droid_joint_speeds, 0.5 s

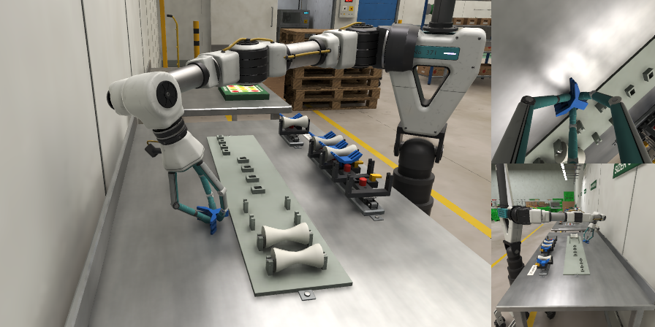R joints 90 36 -91 31 -78 105 28, 643 -344 23, -32 21 -92, -78 49 39, 16, tips 0 -13 199, 14 7 200, -13 7 200. Torso joints 292. Base. Camera 1272 65 438, -82 -43 -37, -47 88 2

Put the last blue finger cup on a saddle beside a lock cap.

[0.06, 0.02, 0.01, 0.03, 0.00, 0.06, 0.03, 1.00, 0.000, 0.000, 0.000, 0.000, 0.000, 0.000, 0.000, 0.000, 0.000, 0.000, 0.000, 0.000, 0.000]
